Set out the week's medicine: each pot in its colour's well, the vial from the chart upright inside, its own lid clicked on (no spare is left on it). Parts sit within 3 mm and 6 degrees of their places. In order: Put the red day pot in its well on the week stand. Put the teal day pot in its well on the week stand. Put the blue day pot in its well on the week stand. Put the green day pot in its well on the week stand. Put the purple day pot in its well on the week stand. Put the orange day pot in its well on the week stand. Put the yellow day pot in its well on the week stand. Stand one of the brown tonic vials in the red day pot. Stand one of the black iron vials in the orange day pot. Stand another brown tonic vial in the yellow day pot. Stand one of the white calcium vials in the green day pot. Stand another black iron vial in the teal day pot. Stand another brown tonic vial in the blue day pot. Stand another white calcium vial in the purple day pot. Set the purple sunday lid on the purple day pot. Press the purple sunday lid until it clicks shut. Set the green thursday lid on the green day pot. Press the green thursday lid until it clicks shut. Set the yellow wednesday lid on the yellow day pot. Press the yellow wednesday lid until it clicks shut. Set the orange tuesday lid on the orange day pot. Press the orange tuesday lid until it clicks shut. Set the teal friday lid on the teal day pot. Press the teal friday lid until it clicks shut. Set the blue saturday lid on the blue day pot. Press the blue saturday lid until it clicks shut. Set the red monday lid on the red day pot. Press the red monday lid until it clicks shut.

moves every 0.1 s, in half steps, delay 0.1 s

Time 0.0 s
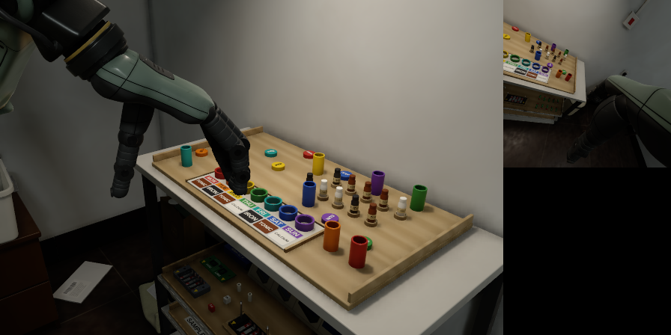C525 R478561367500600500597500525115t519487648i527625649m505626650r484626645e391545401

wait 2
Ri501500500m501500500r500488501
Ri502500500m502500500r500451492
Ri503500500m502500500r502431465
Rm502500500r503443438
Rr504475447
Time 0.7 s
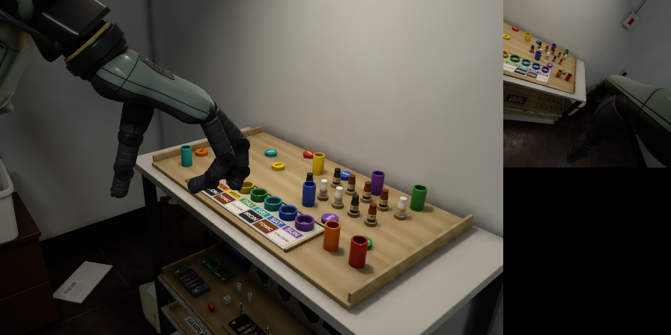C525 R478561367500600500597500525115t519487648i530625649m507626650r484561621e391545401

hold
Rr500500492
hold
B504500497
B513500491
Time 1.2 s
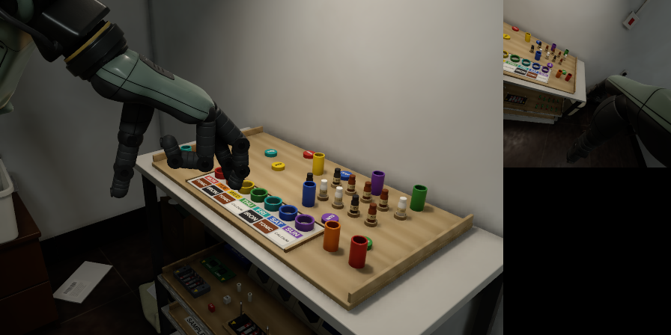C525 R478561367500600500597500525115t519487647i530625649m508626650r487548580e391545401

B524500482
B536499473
B545499465
R505504497 B551498462
R502502498 B554498460
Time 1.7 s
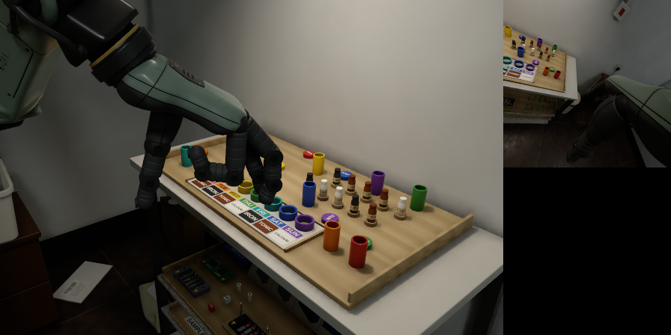C525 R488560359500600500599500517115t519487647i530625649m508626650r487548580e404545400

B554498461
B551498463
B545498467
B536499474
B525499482
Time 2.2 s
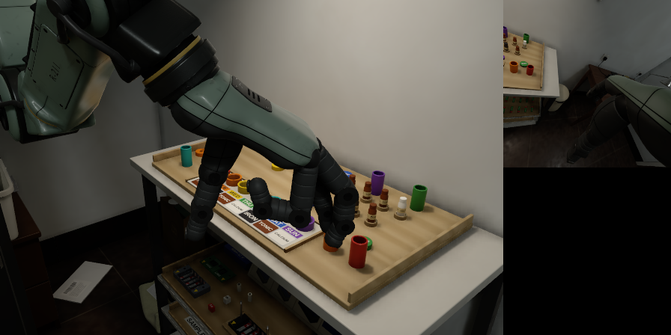C525 R505561340500600500600500501115t519487647i530625649m508626650r487548580e427545395

R495496503 B514500490
hold
hold
R498498500
hold
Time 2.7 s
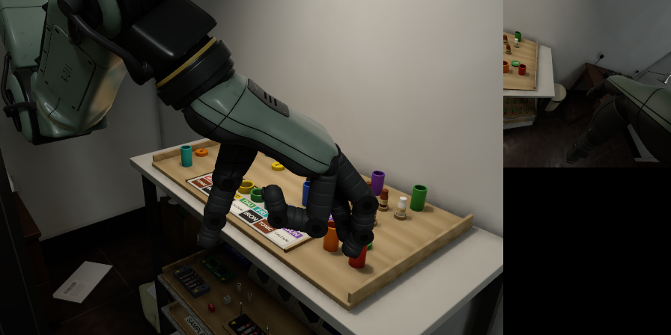C525 R508561337500600500600500499115t519487647i530625649m508626650r487548580e433545393

hold
hold
hold
hold
R500502500
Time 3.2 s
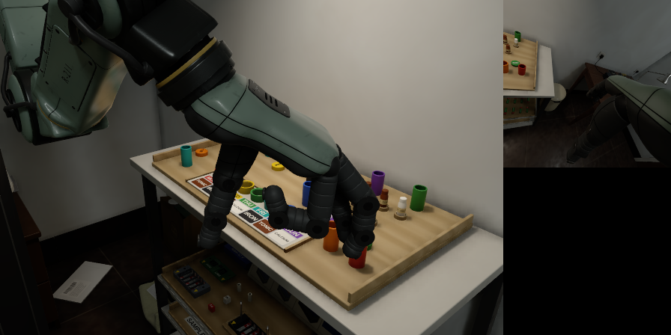C525 R508561337500600500600500499115t519487647i530625649m508626650r487548580e433545393

R500512500e500512500
R500526500e500526500
R500536500e500536500
R500544500e498540502
R500548500e498542502
